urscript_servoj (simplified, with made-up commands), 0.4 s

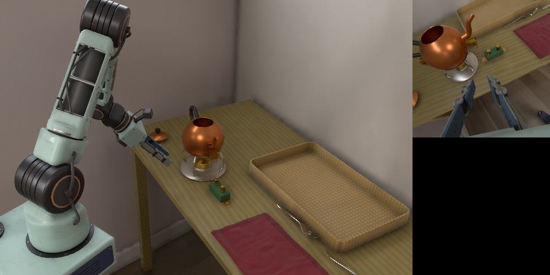R joints -2 32 36 128 -92 53 -35, 493 111 142, 55 -33 -76, -56 -83 -4, 34. Torso joints 362. Base. Camera -384 -739 935, 68 53 -51, 62 -79 1
servoj([-0.0327, 0.5671, 0.6299, 2.2427, -1.6085, 0.9173, -0.6060])
rq_move(192)
set_torso([0.362])
set_base([0.000, 0.000, 0.0000])

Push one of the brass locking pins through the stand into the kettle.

servoj([0.0402, 0.6747, 0.4909, 2.1882, -1.7997, 0.8885, -0.5612])
set_base([0.000, 0.000, 0.0001])
